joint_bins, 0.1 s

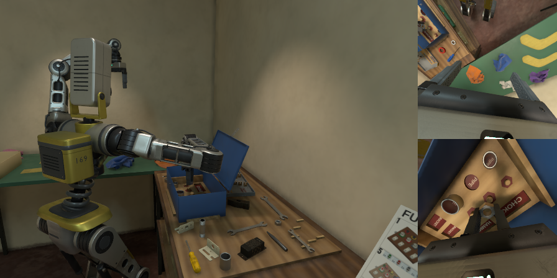R joints 60 69 -65 122 -100 93 -51, 358 -285 80, -1 0 -100, 98 21 -1, 29. L joints 165 18 -137 64 -26 115 -150, 360 183 536, 0 0 -100, 0 100 0, 110. Torso joints 397. Base. Camera -602 -870 549, 87 44 -22, 45 -89 2

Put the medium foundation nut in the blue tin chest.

126 125 126 126 125 126 127 0 128 128 128 128 128 128 128 255 128 128 128 128
